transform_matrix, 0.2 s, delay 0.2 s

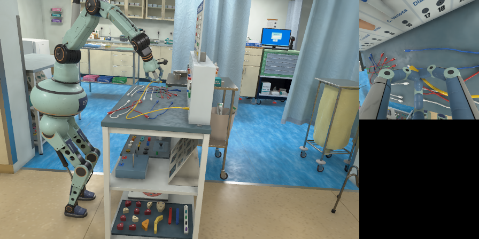R 554 -177 1024, 35 35 -87, -61 -61 -50, 2, tips 0 -7 130, 10 1 133, -10 4 134. Base. Camera 687 -1699 1336, 0 94 -33, 100 2 7
matrix: 0.705 -0.614 0.354 0.554 -0.709 -0.610 0.354 -0.177 -0.001 -0.501 -0.865 1.024; gripper: 0.002; thumb: 0.000 -0.007 0.130; index: 0.010 0.001 0.133; middle: -0.010 0.004 0.134
base: 0.000 0.000 0.000

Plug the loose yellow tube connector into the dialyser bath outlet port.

matrix: 0.353 -0.801 0.483 0.589 -0.935 -0.313 0.165 -0.214 0.019 -0.511 -0.860 1.073; gripper: 0.000; thumb: 0.000 -0.001 0.127; index: -0.005 -0.004 0.122; middle: 0.006 -0.004 0.121
